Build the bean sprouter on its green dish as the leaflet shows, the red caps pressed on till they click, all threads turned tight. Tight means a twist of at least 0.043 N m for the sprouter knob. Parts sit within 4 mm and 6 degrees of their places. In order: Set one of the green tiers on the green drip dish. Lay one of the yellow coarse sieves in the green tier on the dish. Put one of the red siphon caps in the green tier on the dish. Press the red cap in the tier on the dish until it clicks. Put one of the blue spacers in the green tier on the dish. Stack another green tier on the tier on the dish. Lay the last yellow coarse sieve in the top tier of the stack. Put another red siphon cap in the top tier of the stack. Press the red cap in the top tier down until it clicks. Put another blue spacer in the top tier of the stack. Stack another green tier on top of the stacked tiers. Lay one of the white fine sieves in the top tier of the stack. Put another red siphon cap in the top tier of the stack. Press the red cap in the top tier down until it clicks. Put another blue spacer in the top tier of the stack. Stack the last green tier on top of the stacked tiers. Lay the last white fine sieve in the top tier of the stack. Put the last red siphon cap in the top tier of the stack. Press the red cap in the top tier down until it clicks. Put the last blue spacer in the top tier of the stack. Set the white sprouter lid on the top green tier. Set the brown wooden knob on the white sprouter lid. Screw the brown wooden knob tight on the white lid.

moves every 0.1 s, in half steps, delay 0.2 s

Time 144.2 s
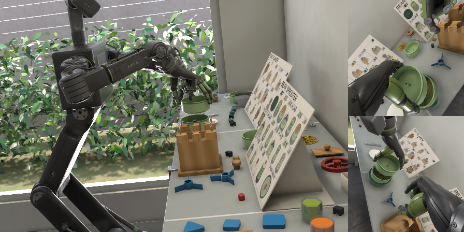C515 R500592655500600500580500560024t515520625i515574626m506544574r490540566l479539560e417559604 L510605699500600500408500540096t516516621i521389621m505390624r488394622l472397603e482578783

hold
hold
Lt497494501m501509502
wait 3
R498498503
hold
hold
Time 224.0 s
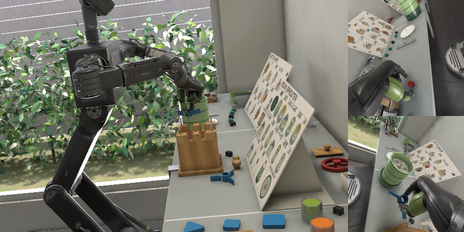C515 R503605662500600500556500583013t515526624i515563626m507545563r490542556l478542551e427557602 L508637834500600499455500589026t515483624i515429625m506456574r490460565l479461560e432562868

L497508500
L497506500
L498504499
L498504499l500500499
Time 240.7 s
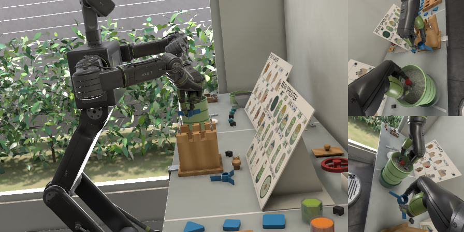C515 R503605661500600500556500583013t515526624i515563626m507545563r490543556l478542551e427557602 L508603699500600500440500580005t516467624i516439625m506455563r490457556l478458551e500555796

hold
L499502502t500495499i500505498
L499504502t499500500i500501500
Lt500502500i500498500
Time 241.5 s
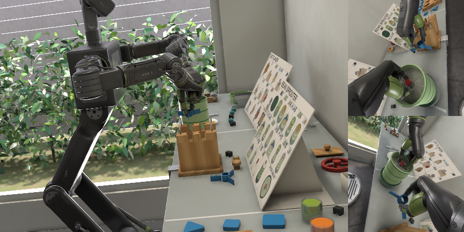C515 R503605661500600500556500583013t515526624i515563626m507545563r490543556l478542551e427557602 L508604699500600500440500580009t516469624i516436625m506455563r490457556l478458551e500556796

L498474496m500500506r500501504l501501505
L497488498t499501500m500500506
Lm500500505r500500502l501501504
Li499500500m500500502r500500502
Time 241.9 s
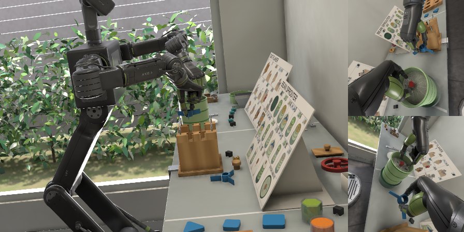C515 R503605661500600500556500583013t515526624i515563626m507545563r490543556l478542551e427557602 L509598699500600500440500580016t516474624i516431626m506457570r490460561l478460556e499552796

Lm500499502r500500502
Lt500496500i500505500r500500503l500500501
Li500506500
Li500506500
Lt500497500i500506500
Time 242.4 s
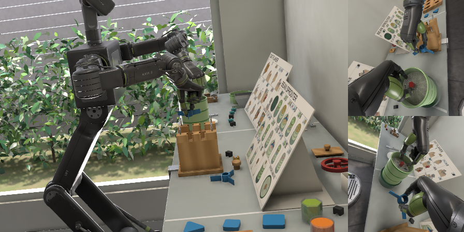C515 R503605661500600500556500583013t515526624i515563626m507545563r490543556l478542551e427557602 L508598699500600500440500580015t515474624i515432626m506456574r490460564l479461559e499552796

Lt500497501i501506500
Lt500497501i501506500
Lt500496500i501506500
Lt500494500i501506500
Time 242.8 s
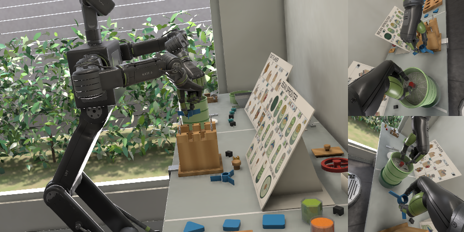C515 R503605661500600500556500583013t515526624i515563626m507545563r490543556l478542551e427557602 L508598699500600500440500580007t515470624i516440626m506456574r490460566l479461560e499552796

Lt500494499i501506499
Lt500494500
Lt500495500
L498504503t500495500
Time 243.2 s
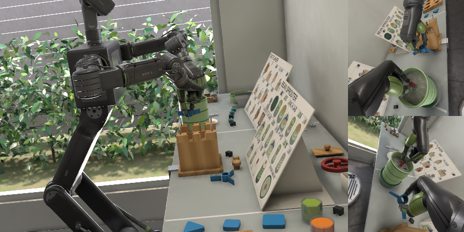C515 R503605661500600500556500583013t515526624i515563626m507545563r490543556l478542551e427557602 L508598699500600500440500580000t515464625i517447626m506456574r490460566l479461560e499552796

L498510503t500497499i500502500
L498514503t500495498i500505499m500500498r500500498l500500498
L499514502i500506498m500500497r500500497l500500497
L499516502i501506498m500500497
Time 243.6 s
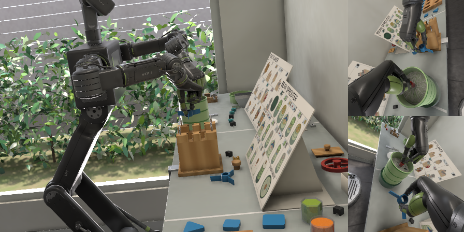C515 R503605661500600500556500583013t515526624i515563626m507545563r490543556l478542551e427557602 L508600699500600500440500580000t515460625i517447626m506456574r490460566l479461560e500553796

L498524503t501494498m500500497r500500497l500499498
L498530503m500500497r500499498l500499498
L498534503
L498536503r500499499
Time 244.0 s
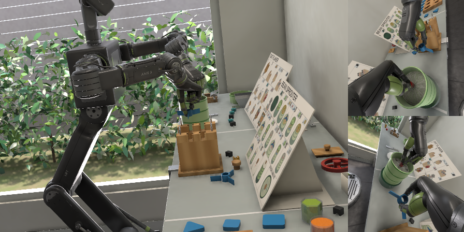C515 R502605661500600500556500583013t515526624i515563626m507545563r490543556l478542551e427557602 L508601699501600499440501580000t514462625i517449625m506456571r490460563l479461557e500554796

hold
hold
L498514503t501495499i500503499
L498494503t501502500i499495501m500500502r500500502l500500501
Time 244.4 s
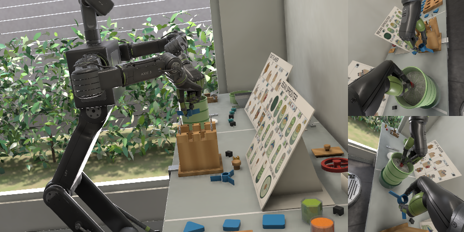C515 R502605662500600500556500583013t515526624i515563626m507545563r490543556l478542551e427557602 L508601698501600498440502580000t514462624i517449625m506456569r490459561l478460555e500554796

L500488503t501510500i499487500m500500505r500502503l501501503
L498486503t501513500i499484500m500500505r500502504l501501504
L495490506t500510500
Li499494500r500500502
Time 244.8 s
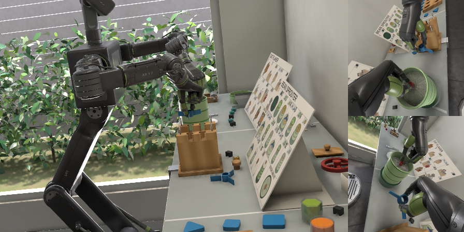C515 R503606661500600500556500583013t515526624i515563626m507545563r490543556l478542551e427557602 L509600698500600500440500580003t515466624i516442626m506456572r491460563l479461557e500553795

hold
L499500502
L499508502
L498518503
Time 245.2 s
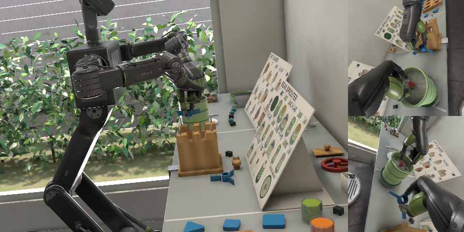C515 R503605661500600500556500583013t515526624i515563626m507545563r490543556l478542551e427557602 L508599699500600500440500580014t515474624i515433626m506456574r491460566l479461559e500553796

L498522503e500504500
L498518503e500504500
L498510503
hold
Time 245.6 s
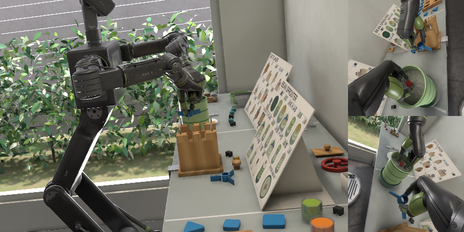C515 R503605661500600500556500583013t515526624i515563626m507545563r490543556l478542551e427557602 L508603699500600500440500580015t515474624i515433626m506456574r491460566l479461559e500554796

hold
hold
Lt500494500i500506500
hold
Lt500495500i500506500
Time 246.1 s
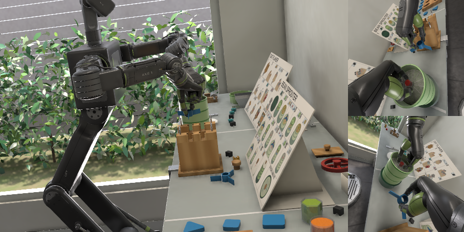C515 R503605661500600500556500583013t515526624i515563626m507545563r490543556l478542551e427557602 L508604699500600500440500580014t515474624i515433626m506456574r491460566l479461559e500555796

Lt500495500i501506500
Lt501497499i501505499
Lt501493498i502508497m500500498r499499498l500500498
Lt501488496i502512495m500500497r500500497
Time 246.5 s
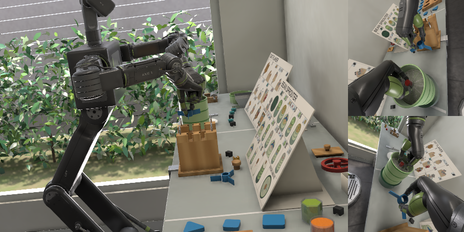C515 R503605661500600500556500583013t515526624i515563626m507545563r490543556l478542551e427557602 L508604699500600500440500580007t515469625i515438626m506456574r491460566l479461559e500555796

Lm500500497r500500497l501500497
L498494503t501488496m500500497r500500497
L498492503m500500497r500500497l501500498
L499492502m500500497r500500497l500500498
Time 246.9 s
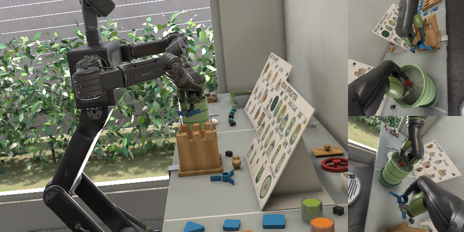C515 R503605661500600500556500583013t515526624i515563626m507545563r490543556l478542551e427557602 L508604699500600500440500580005t515468624i516440625m506456571r490460563l479461557e500555796

L499494502
Li502512497m500500497r500500497l500500498
hold
Lt501489497m500500497r500499498l500499498
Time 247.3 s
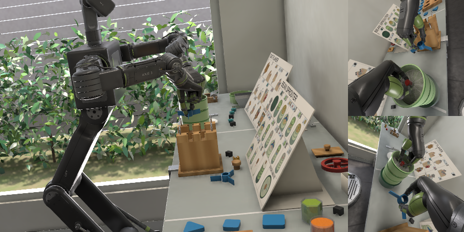C515 R503605661500600500556500583013t515526624i515563626m507545563r490543556l478542551e427557602 L508603699500600500440500580005t515468624i516440625m506456568r491460560l479461554e500554796

hold
Li501512496m500500497l500499499
L498498503t501493498i501508497m500500499
L498502503t500498500i500502500m500500501
